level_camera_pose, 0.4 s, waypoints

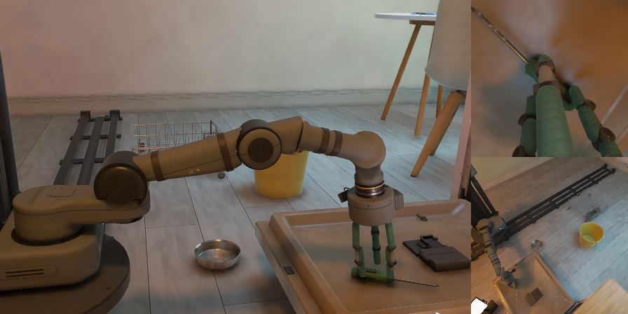R 339 592 1000, 19 98 5, -30 11 -95, 55. Base. Camera 808, 0 31 95, 100 -1 0
R585648500519598505470511405055 B500500500

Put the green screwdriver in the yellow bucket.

R586654501519598505470511405055
